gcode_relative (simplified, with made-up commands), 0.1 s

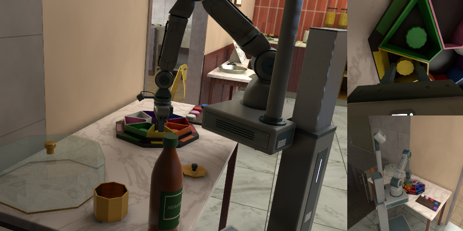R 346 259 34, 0 1 -100, 82 -57 0, 46. Base. Camera -608 1177 541, 66 -69 -31, -70 -71 8

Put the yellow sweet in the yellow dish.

G91 G1 X0.1 Y0.0 Z-1.7 A0.0 B0.0 C0.0 S44.6
